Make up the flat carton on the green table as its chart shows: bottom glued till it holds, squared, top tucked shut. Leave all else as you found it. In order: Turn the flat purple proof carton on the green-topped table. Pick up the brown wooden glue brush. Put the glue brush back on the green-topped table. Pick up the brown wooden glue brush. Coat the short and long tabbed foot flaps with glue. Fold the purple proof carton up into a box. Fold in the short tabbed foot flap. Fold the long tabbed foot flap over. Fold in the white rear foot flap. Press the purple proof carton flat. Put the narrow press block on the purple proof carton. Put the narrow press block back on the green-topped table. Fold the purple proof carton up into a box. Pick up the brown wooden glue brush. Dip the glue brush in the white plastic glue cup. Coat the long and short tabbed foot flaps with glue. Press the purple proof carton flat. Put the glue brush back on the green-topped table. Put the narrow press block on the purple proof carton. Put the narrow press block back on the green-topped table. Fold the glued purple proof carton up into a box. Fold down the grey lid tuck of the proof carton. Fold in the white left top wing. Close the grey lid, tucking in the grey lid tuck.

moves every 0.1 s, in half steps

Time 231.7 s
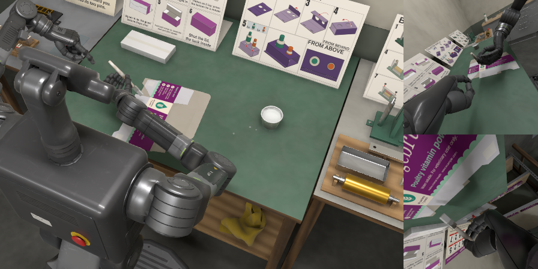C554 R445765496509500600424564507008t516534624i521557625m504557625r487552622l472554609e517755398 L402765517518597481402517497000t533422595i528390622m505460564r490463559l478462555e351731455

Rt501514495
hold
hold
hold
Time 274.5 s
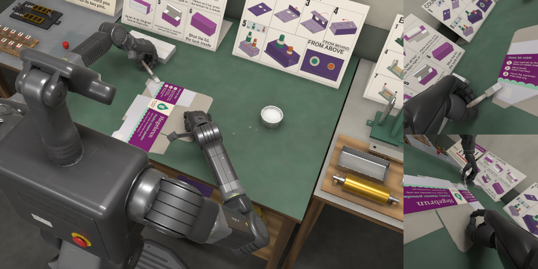C554 R501797465491598519486480597000t532578595i529610621m505540564r490538559l478537554e537765359 L460792537500600500414500448012t515468625i521440625m504441626r488441622l472440609e394738464

Lt500495500i500505500m500505500r500505500l501506500
L501500497t500500499i500505500m500500499r500505500l501506500
Ri499494502 Lt500494498i500501499m500501499r500504500l500503500
Lt501489496i500503498m500503498
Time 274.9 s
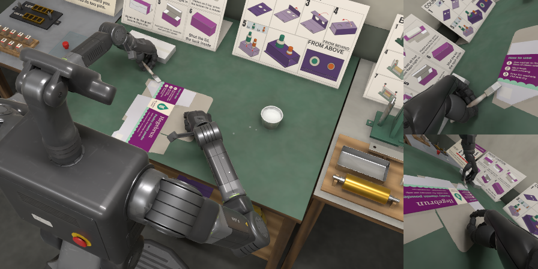C554 R501797465491598519486479597000t532578595i529610622m505540564r490538559l478537554e537765359 L460792537500600500414500448010t515467625i521442625m504443625r487446622l472446609e394738464

Lt501484495i500505497m500504498r500502499
Lm500504499r500502499
Lt501487496i500507498
hold
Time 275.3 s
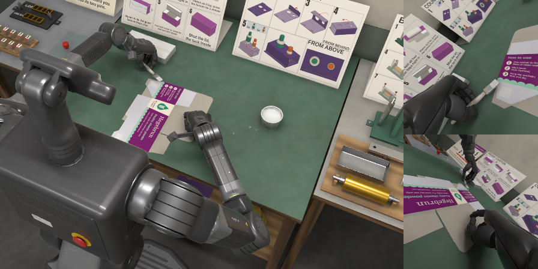C554 R501797465491598519486479597000t532578595i529610622m505540564r490538559l478537554e537765359 L460792537500600500414500448009t516466624i521441625m504443625r487447622l472446609e394738464

Lt500487496
hold
hold
Ri499495501 L501494497
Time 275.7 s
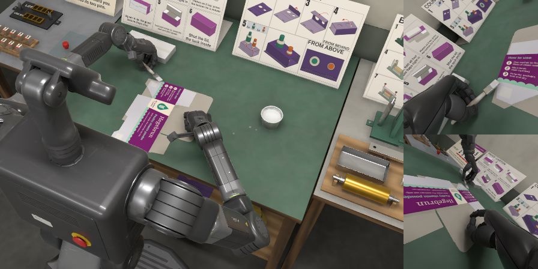C554 R501797465491598519486479597000t532578595i529610622m505540564r490538559l478537554e537765359 L460792537500600500414500448008t516466624i521441625m504443625r487447622l472446609e394738464

L501488497
L499480498
L500476500
L498464496
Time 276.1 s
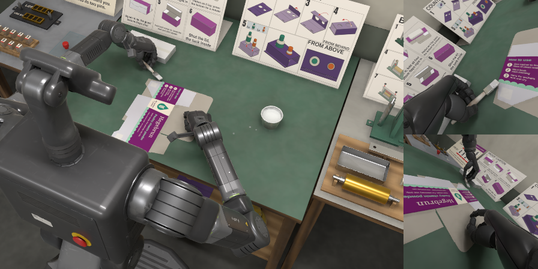C554 R501797465491598519486480597000t532578595i529610621m505540564r490538559l478537554e537765359 L460789537500600500414500448008t516465624i521441625m504443626r487447622l472446609e393738464

L498452490e477486507
L497438488504504500500
Ri498494502 L499434489510508502500t500488496m500505497
L504442494520516504500
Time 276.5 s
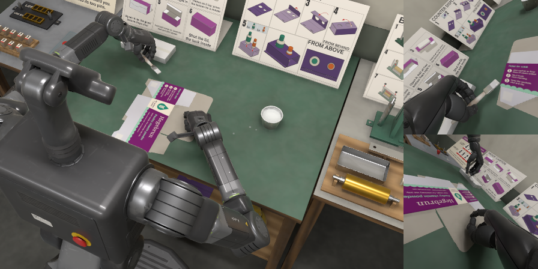C554 R501797465491598519486480597000t532578595i528610621m505540564r490538559l478537554e537765359 L459778536499600504413501451008t516466624i521441625m504443625r487447622l472446609e388735465

L509456496525522506500
L512470497530526508500
Ri499494503 L514474498530528508500
L514478496532528507500
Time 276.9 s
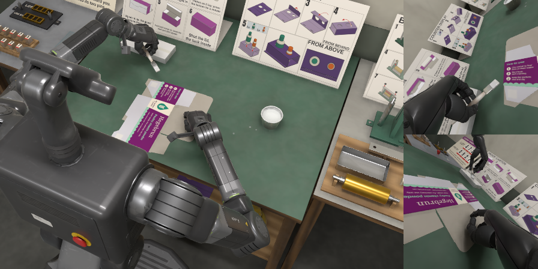C554 R501797465491598519486480597000t532578595i528610621m505540564r490538559l478537554e537765359 L462772536497597524406505467008t516466624i521441625m503443625r487447622l472446609e386735465

L512478497532528507500
L512480492532528507500
Ri500495502 L514478491530528508500
L515478489532528507500
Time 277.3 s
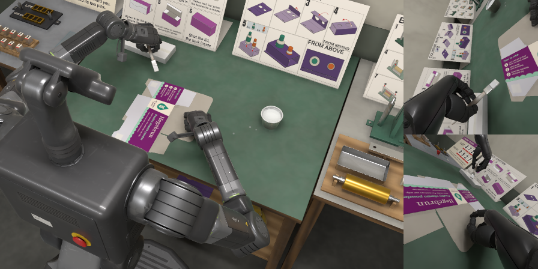C554 R501797465491598519486479597000t532578595i529610622m505540564r490538559l478537554e537765359 L464768536499590543401505486008t516466624i521441625m503443625r487447622l472446609e383735465

Ri500496501 L512478488532526507500t499488496i499508497m501504498
Ri499496501 L513480485532526507500
L512482483530528508500
Ri499494501 L511484481530528508500
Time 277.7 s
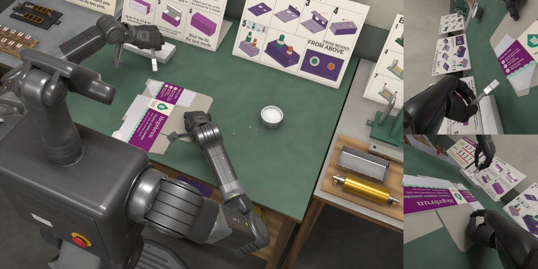C554 R501797465491598519486479597000t532578595i529610621m505540564r490538559l478537554e537765359 L467764534504579561400501505008t516466624i521442625m504443625r487447622l472446609e379736464

L510484480532528507500
L510484480532528507500
Ri499493502 L509484478532528507500
Ri499494502 L509486476530528508500
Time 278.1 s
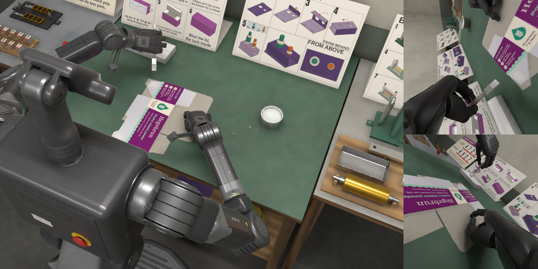C554 R501797465491598519486480597000t532578595i529610621m505540564r490538559l478537554e537765359 L469761531513565575403494523008t516466624i521442625m504443625r487447622l472446609e375736463

L508490474530526508500
Ri499494503 L506490475530526508500
L507492472532528507500
Ri498493503 L505494473532528507500
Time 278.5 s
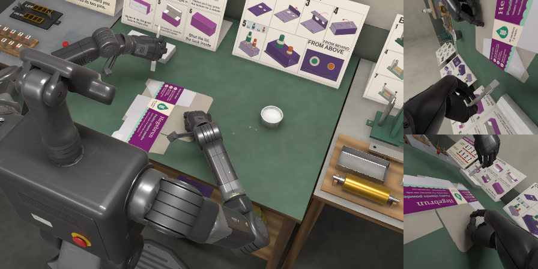C554 R501797465491598519486479597000t532578595i529610622m505540564r490538559l478537554e537765359 L470759527525549583409483537008t516466624i521442625m504443625r487447622l472446609e370736462

L504496471532528507500
L502496472530528508500
Ri499494502 L502496472530528508500
L501498473530528508500
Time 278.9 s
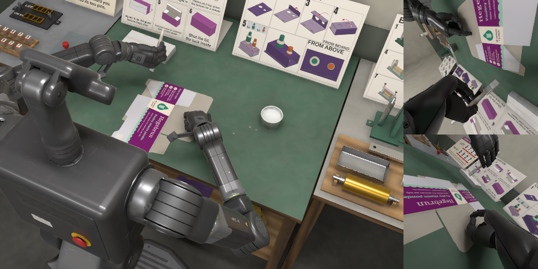C554 R501797465491598519486479597000t532578595i528610622m505540564r490538559l478537554e537765359 L471758522539533586418469549008t516466624i521442625m504443625r487447622l472446609e365734460

L498502472532526507500
L497502470532526507500
L497504470530528508500t498488497r501502499
L496504473530528508500
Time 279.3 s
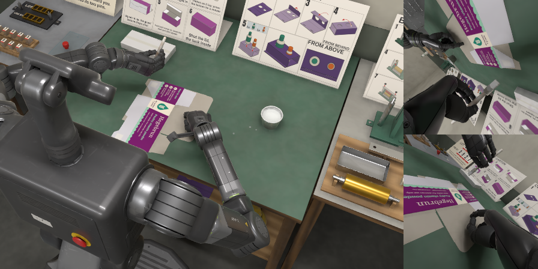C554 R501797465491598519486479597000t532578595i528610622m505540564r490538559l478537554e537765359 L471759516553518583429455555009t515466624i521442625m504443625r488447621l472446609e360732459

L492506475532528507500
L492508473531528505500
L492510473530528508500
Ri500495501 L493522477528524507500
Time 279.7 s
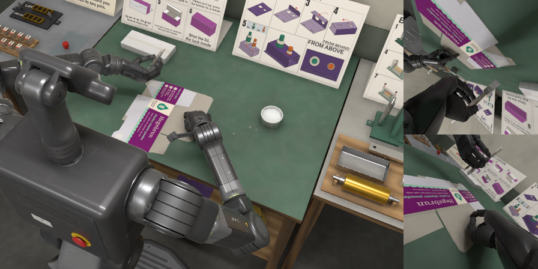C554 R501797465491598519486479597000t532578595i528609622m505540564r490538559l478537554e537765359 L470760511566504575442441556009t515466625i521442625m504443625r488447621l472446609e356727460

L498532481520518506500
L501542488512510503500e504504500
L506544493e511514499
Ri499494502 L506544495
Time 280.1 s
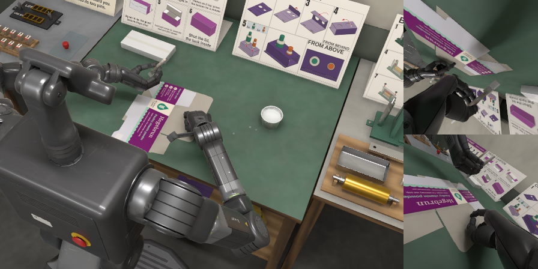C554 R501797465491598519486480597000t532578595i529610621m505540564r490538559l478537554e537765359 L470768510571500570446436554009t515466625i521442625m504443625r488447621l472446609e356727460

L506544495
L503532496
hold
hold
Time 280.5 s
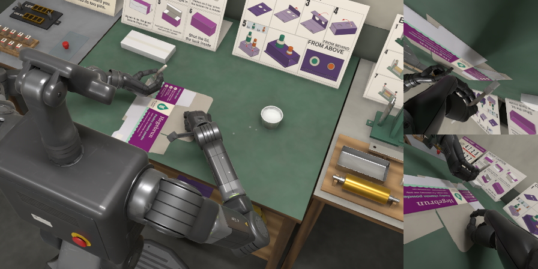C554 R501797465491598519486480597000t532578595i529610621m505540564r490538559l478537554e537765359 L471774509571500570446436554009t515466625i521442625m504443625r488447621l472446609e358732458

L502498499
Lt499487496i500507498r500501500
Ri499494503
L500498500
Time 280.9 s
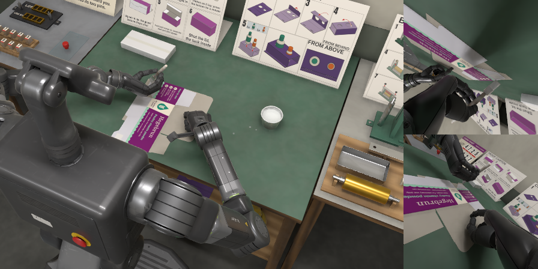C554 R501797465491598519486480597000t532578595i529610621m505540564r490538559l478537554e537765359 L471774509571500570446436555009t515466625i521442625m504443625r488447622l472446609e358732458

L494502505
L491506509
Ri499495502 L493510508
Ri499496501 L497510504
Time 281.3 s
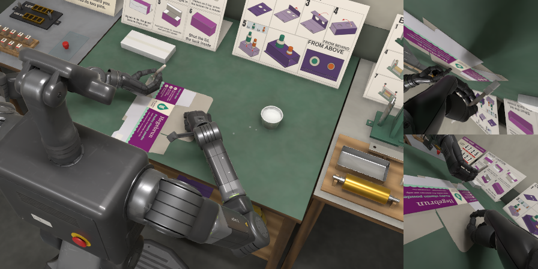C554 R501797465491598519486479597000t532578595i529610622m505540564r490538559l478537554e537765359 L470775511571500570446436555009t515466625i521442625m504443625r488447622l472446609e357734457

L500510500
L501510497e502520490
Ri500495502 L503506496e502518490
L505502496e503516492
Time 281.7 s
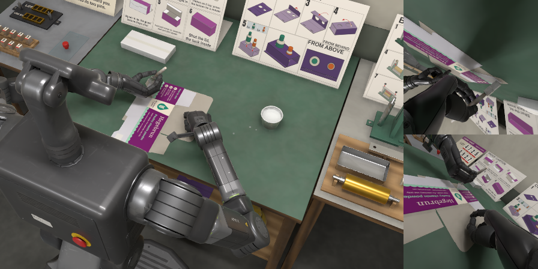C554 R501797465491598519486479597000t532578595i529610621m505540564r490538559l478537554e537765359 L470777510571500570446436555008t515466625i521442625m504443625r488447622l472446609e358738455

L505498497e505508496
Ri499495501 L507500497e505508497
L505498497t501487496r500502499
Ri499495501 L505498497
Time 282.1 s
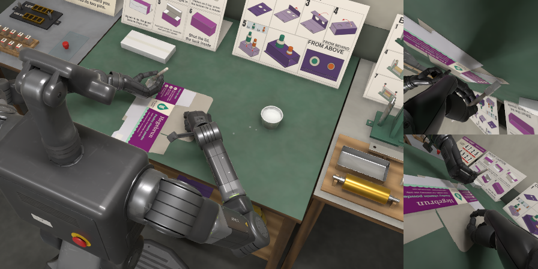C554 R501797465491598519486480597000t532578595i529610621m505540564r490538559l478537554e537765359 L471777510571500570446436555008t515466625i521442625m504443625r488446622l472446609e359739454

L505498497
L507498497
Ri499494502
hold
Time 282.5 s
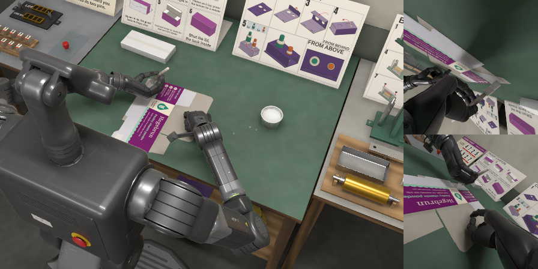C554 R501797465491598519486480597000t532578595i529610621m505540564r490538559l478537554e537765359 L472777510571500570446436554008t515466625i521442625m504443625r488447622l472446609e359739455

hold
hold
hold
hold
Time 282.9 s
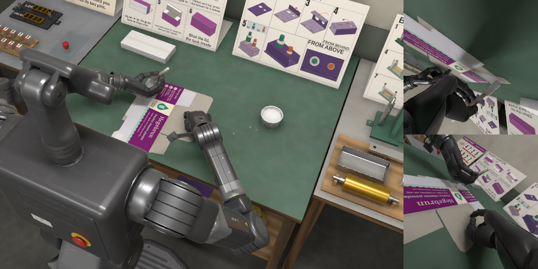C554 R501797465491598519486480597000t532578595i529610621m505540564r490538559l478537554e537765359 L472777510571500570446436554008t515466625i521442625m504443625r488447622l472446609e359739455

Ri499494503 L501500497
hold
hold
L502498499
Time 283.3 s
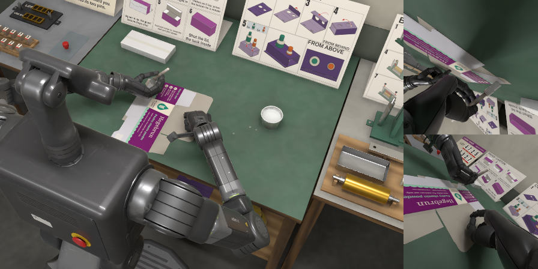C554 R501797465491598519486479597000t532578595i529610622m505540564r490538559l478537554e537765359 L472777510571500570446436554009t515466625i521442625m504443625r487447622l472446609e359739455

Ri500495501
Ri500496501
Ri500495501 L504498498
L505498497
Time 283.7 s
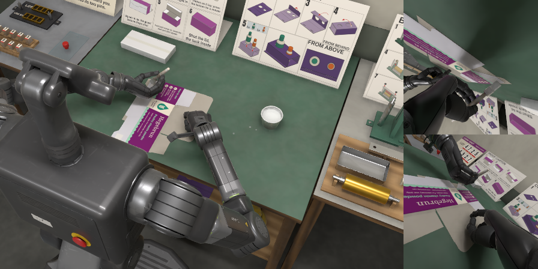C554 R501797465491598519486480597000t532578595i529610621m505540564r490538559l478537554e537765359 L472777510571500570446436554009t515466625i521442625m504443625r487447622l472446609e359739455

L506498495
Ri499495502 L506498495
L506498495
L507498497
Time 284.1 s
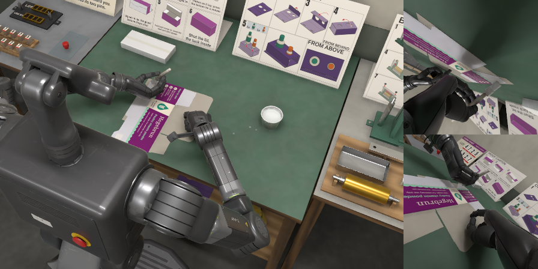C554 R501797465491598519486480597000t532578595i529610621m505540564r490538559l478537554e537765359 L473777509571500570446436555009t515466625i521442625m504443625r487446622l472446609e360739455

L507498497
L507498497
L507500497
L505498497
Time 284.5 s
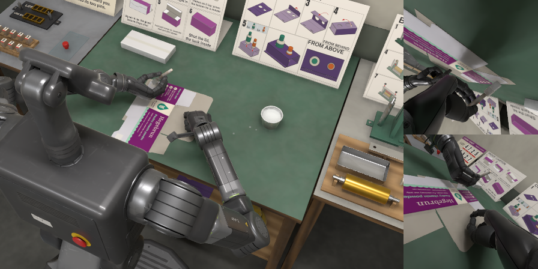C554 R501797465491598519486480597000t532578595i529610621m505540564r490538559l478537554e537765359 L474777509571500570446436555009t515466625i521443625m504443625r487446622l472446609e361739456

L502490499
L497482499t502487496i499506498
L496478500
L492480502
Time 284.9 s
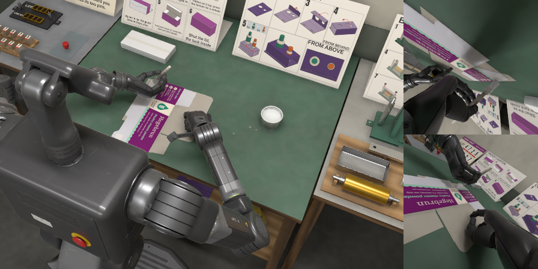C554 R501797465491598519486480597000t532578595i529610621m505540564r490538559l478537554e537765359 L474775509571500570446436555008t516466625i521442625m504443625r488448621l472446609e360737456

L481486507
L470490512
L462494514
L466494512
